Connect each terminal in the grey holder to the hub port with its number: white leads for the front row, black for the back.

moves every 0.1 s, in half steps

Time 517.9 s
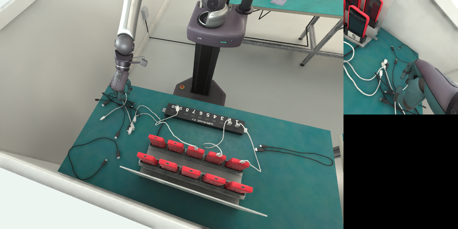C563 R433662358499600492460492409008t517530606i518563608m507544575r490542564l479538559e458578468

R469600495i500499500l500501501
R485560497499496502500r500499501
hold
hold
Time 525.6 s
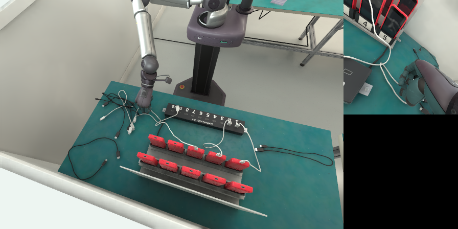C563 R459681349499600491464491407000t510546606i521542601m506543574r490540566l478539559e455600462

hold
hold
Rt506496501
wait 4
Ri500511507
hold
Rt505496501
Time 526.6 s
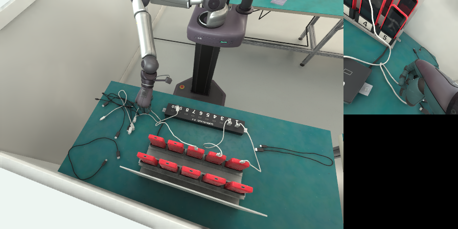C563 R459681349499600491464491407000t511546606i521542601m506543574r490540566l479539560e455600462

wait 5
Rt505495501
hold
hold
hold
hold
Ri501511507
hold
hold
Rt504495501
hold
hold
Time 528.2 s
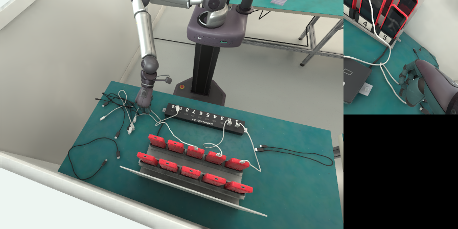C563 R459681349499600491464491407000t510544606i521545602m506543574r490540566l479539560e455600462

hold
Rt504500499i501504503r500500499l500500499
R502492501t502503498i500498499m500500499r500500498
R502460501t501498500i499501500
